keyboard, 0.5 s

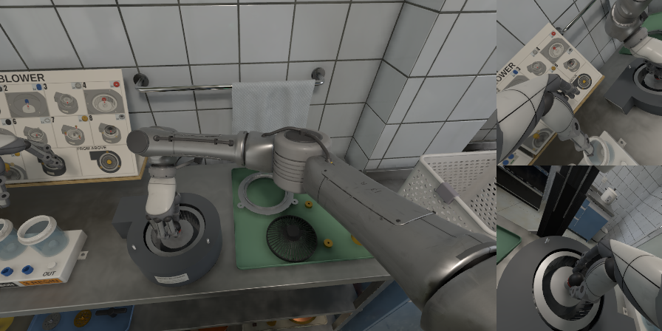R -202 561 351, 0 100 -1, -6 -1 -100, 26, tips 15 26 135, 26 69 136, 6 69 136, -11 44 71. L -477 384 353, 0 100 1, -26 0 -97, 104, tips 9 10 133, 25 -112 135, 6 -113 135, -11 -113 131. Base. Camera 662, 0 69 73, 100 0 0

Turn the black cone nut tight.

R> a1 e21 x19 thumb 2 19 -5 index -2 -8 -3 middle 0 -5 -3 ring 0 0 -5
